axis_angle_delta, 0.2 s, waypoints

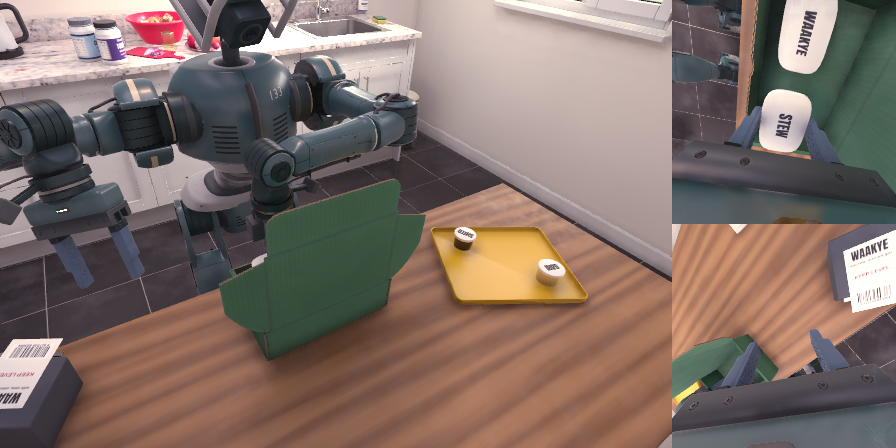R 430 -336 1059, 35 8 -93, -48 -84 -26, 70. L 422 -80 960, 0 1 -100, 100 0 0, 58. Base. Camera 938 -280 1473, -67 42 -61, 51 86 3

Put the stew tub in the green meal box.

right position: 0.0 0.0 0.0
left position: 0.0 0.0 -0.5; gripper: 5.5
base: 0.0 0.0 0.0
